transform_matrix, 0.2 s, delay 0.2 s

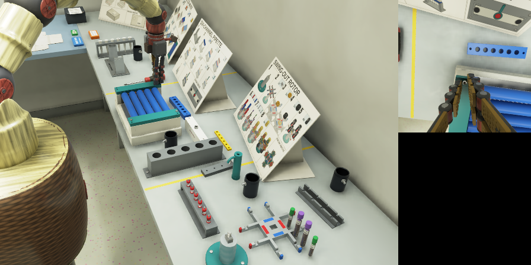R 576 544 124, -2 -1 -100, 21 -98 1, 14. Base. Camera 205 -851 886, 31 75 -59, 93 -36 3
matrix: 0.978 0.205 -0.022 0.576 0.205 -0.979 -0.011 0.544 -0.024 0.006 -1.000 0.124; gripper: 0.014
base: 0.000 0.000 0.000

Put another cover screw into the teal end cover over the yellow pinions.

matrix: 0.979 0.206 0.011 0.572 0.206 -0.979 0.007 0.542 0.012 -0.005 -1.000 0.125; gripper: 0.015
